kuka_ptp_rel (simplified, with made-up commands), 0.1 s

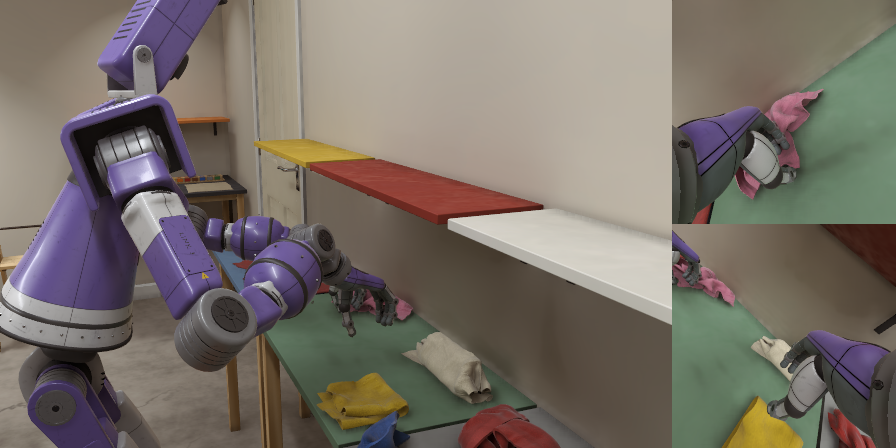R joints 34 43 -35 123 20 -68 35, 455 -150 133, 14 1 -99, 96 26 13, 55, tips 15 12 124, 21 82 126, 4 82 126, -12 83 121. L joints 41 34 -31 80 24 -48 26, 563 264 16, 7 0 -100, -100 0 -7, 29, tips 15 -26 124, 21 -70 125, 4 -70 125, -13 -69 122. Torso joints 490. Base. Camera 17 -1287 605, 31 93 -22, 95 -32 -2

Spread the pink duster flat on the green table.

R: GRIP(54.5)
L: PTP_REL {A1 -0.22, A2 0.06, A3 0.13, A4 0.11, A5 -0.17, A6 0.40, A7 0.09}
L: GRIP(36.3)
L: SET_thumb({thumb_x -0.1, thumb_y 0.9, thumb_z 0.2})
